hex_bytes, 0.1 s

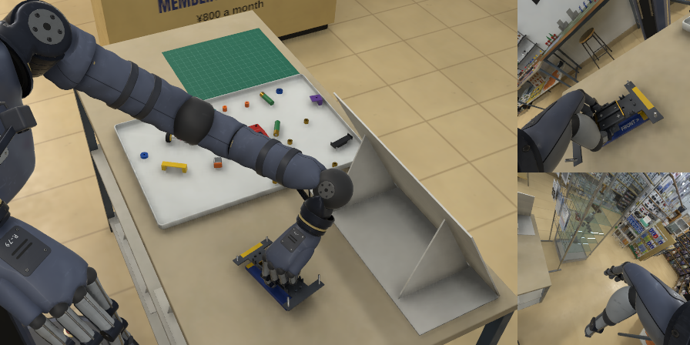R -189 542 341, 0 100 0, 91 0 -43, 96, tips 15 -12 123, 21 106 124, 4 106 125, -13 107 122, -28 104 102. L 44 984 710, 0 100 0, 78 0 63, 13, tips 16 -28 123, 16 -66 124, 6 -45 63, -10 -43 56, -22 -42 51. Base. Camera 1010, 0 70 71, 100 0 0

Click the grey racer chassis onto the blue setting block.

8008008008008008000008008008008008008008008008008008008008008008007FA80980E800800800FFF800800800800800800800800800800800800800800800800800800
